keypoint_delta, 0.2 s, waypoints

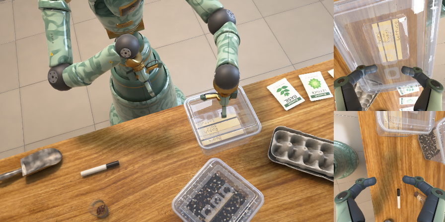R -111 819 505, 29 91 -30, 26 -38 -89, 35, tips 0 -23 85, 0 23 85. L 99 860 459, 0 100 0, -3 0 100, 32, tips 0 22 84, 0 -21 85. Camera 1012, -7 88 47, 100 8 0

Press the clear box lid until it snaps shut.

R500500500500500500500500500t500500500i500500501 L500500500500500504500500495i500500500
